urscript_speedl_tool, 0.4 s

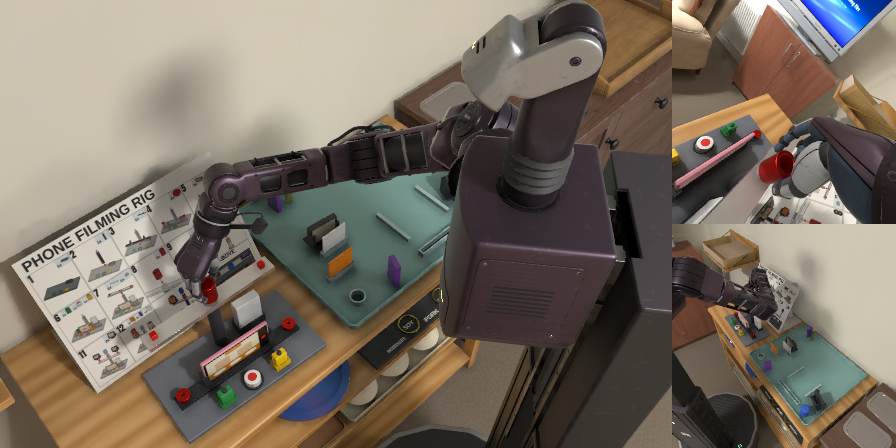R -239 982 695, 1 100 2, -58 2 -81, 19, tips 2 17 105, 22 59 105, 5 38 59, -8 34 52, -18 33 48. Base. Camera 1184, -1 76 65, 100 1 0

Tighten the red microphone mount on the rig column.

speedl(in_tool([0.000, 0.000, 0.000, 0.00, 0.00, 0.00]), a=5)
rq_move(255)
set_thumb([0.020, 0.036, -0.003])
set_index([-0.015, -0.036, -0.009])
set_middle([0.000, 0.000, 0.000])
set_ring([0.000, 0.000, 0.000])
set_little([0.000, 0.000, 0.000])
set_base([0.000, 0.000, 0.000])
